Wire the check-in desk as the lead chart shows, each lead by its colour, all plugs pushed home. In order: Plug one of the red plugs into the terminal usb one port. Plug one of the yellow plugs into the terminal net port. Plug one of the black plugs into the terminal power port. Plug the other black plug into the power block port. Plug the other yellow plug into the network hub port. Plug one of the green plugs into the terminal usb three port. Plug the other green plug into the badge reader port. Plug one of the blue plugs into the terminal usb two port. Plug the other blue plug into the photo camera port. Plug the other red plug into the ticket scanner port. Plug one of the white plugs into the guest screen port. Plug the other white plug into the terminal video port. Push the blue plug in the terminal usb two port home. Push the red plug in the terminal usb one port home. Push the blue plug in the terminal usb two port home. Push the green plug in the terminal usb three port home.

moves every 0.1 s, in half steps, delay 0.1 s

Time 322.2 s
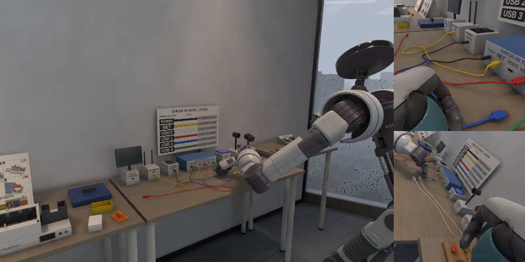C512 R738591733482598507402482506010t524537633i526580635m508554593e851534652 L544661669476584549590501543000t524452634i528436636m508445582e576620540

Lm500500501
Lt500498498i500501498m500500502
Lt500504499i500494499m500500503
Lt500509500i499487500m500503506
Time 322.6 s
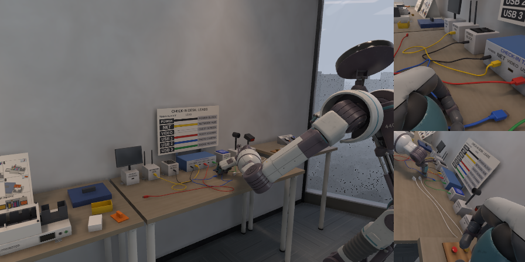C512 R737591733482598507402482506010t524537633i526580635m508554593e851534652 L544661669476584549590501543000t524452634i528436636m508445583e576620540

Lt500511502i498486501m500502506
Lt500508500m500500507
hold
hold
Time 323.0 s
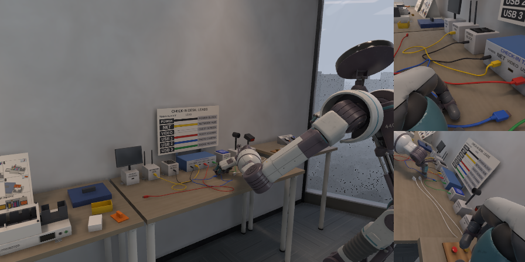C512 R737591733482598507402482506010t524537633i526580635m508554593e851534652 L544661669476584549590501543006t524462634i526422636m508447590e576620540

Li500499499
L502496500500498500500
L502490500502494500500
L499484512502490500500
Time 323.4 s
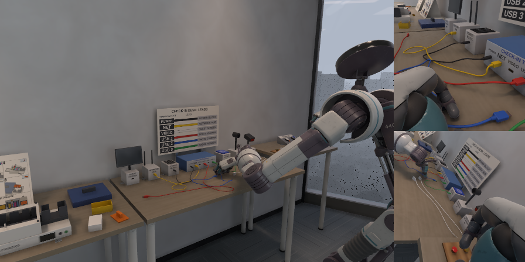C512 R737591733482598507402482506010t524537633i526580635m508554593e851534652 L544660669475584549589501545009t524463633i526421635m508446592e576620540

L493482525502484502500
L488486539504478502500e518500564
L487498547504476502500e523500575
L488506543504478502500e525502571
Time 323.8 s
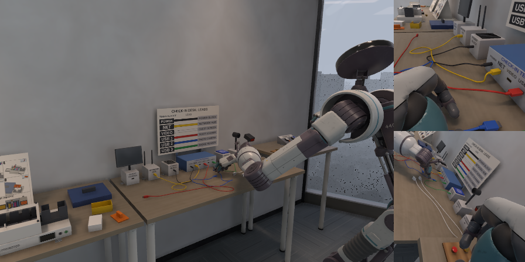C512 R738591733483598507402482506010t524537633i526580635m508554593e851534652 L542657675468582547583500556009t524463633i526420635m508446592e579620548

L491512533502482502500
L492510521502486502500
L495510512502490502500
L498508504
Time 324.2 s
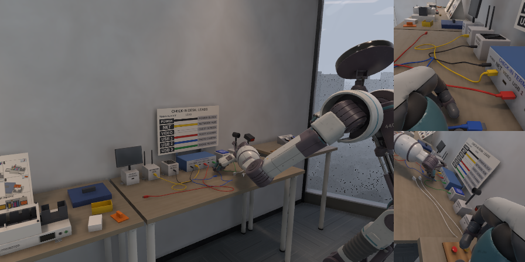C512 R737591733482598507402482506010t524537633i526580635m508554593e851534652 L539659681461581544575500566009t524463633i526420635m508446592e584621562

hold
hold
hold
L498500502
L494502503
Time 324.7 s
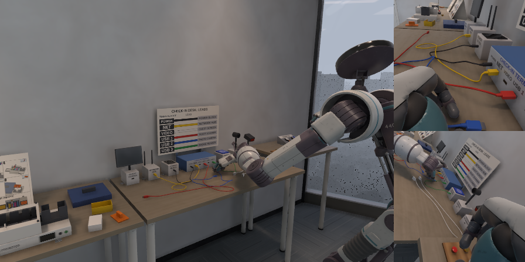C512 R737591733482598507402482506010t524537633i526580635m508554593e851534652 L539660681461581544575500566009t524463633i526420635m508446592e584621562

L489502505
L492504503
L498506502
L500508500
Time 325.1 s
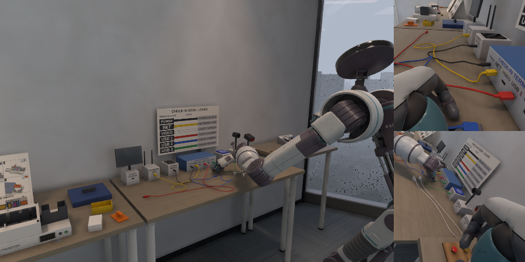C512 R737591733482598507402482506010t524537633i526580635m508554593e851534652 L537660682461581544575500566009t524463633i526420635m508446592e584621563

L500506500
L500506500
L502508500
L502508500
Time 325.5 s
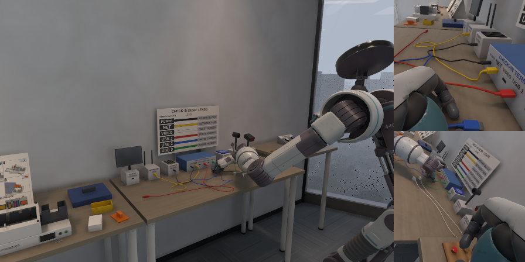C512 R738591733482598507402482506010t524537633i526580635m508554593e851534652 L537662682461581544575500566009t525463633i526420635m508446592e585621563

L500508500
L500500500t499500501
hold
hold
